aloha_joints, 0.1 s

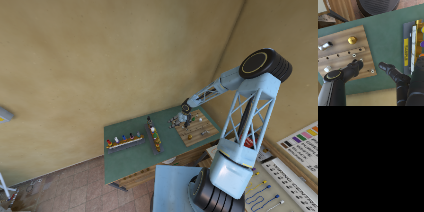R joints 29 48 36 122 -61 29 -44, 597 16 238, 1 1 -100, -15 99 1, 42, tips 0 -34 176, 30 123 159, 0 32 178, -30 124 157. Torso joints 732. Base. Head 3 47. Camera 20 207 1103, 68 4 -73, 5 -100 0
[0.504, 0.832, 0.634, 2.137, -1.069, 0.514, -0.761, 0.28, 0.000, -0.034, 0.176, 0.030, 0.123, 0.159, 0.000, 0.032, 0.178, -0.030, 0.124, 0.157, 0.732, 0.000, 0.000, 0.000, 0.054, 0.820]

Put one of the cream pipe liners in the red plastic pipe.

[0.604, 0.875, 0.643, 2.114, -1.136, 0.525, -0.975, 0.28, 0.000, -0.034, 0.176, 0.030, 0.125, 0.156, 0.000, 0.032, 0.178, -0.030, 0.124, 0.157, 0.732, 0.000, 0.000, 0.000, 0.053, 0.820]
